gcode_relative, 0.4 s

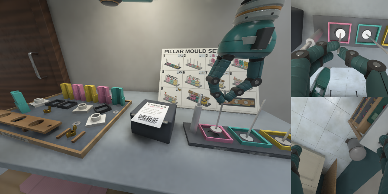R 331 -335 317, 0 0 -100, 42 91 0, 126, tips 0 -75 146, 12 74 147, -12 74 147. L 479 50 133, 0 1 -100, 51 -86 -1, 1, tips 0 5 142, 12 -8 143, -12 -18 147. Base. Head 40 22. Camera 179 60 220, 71 60 -37, 64 -76 0

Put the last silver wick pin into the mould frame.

T2 G91 G1 X-2.7 Y1.7 Z-5.2 A0.0 B0.0 C0.0 S0.0
